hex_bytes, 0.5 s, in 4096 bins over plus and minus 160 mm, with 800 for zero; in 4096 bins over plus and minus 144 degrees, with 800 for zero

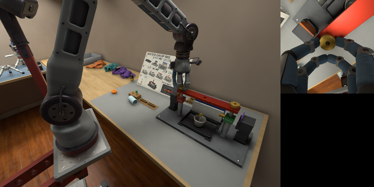R 182 319 577, 1 100 1, 7 1 -100, 25, tips 19 -19 146, 18 22 146, -18 5 141, -18 -5 141. Base. Camera 1291, -3 52 86, 100 6 0

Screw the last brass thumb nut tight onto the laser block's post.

86974F8037FE801B00E5F8096D78818009B28D58008D387380072E872800800800
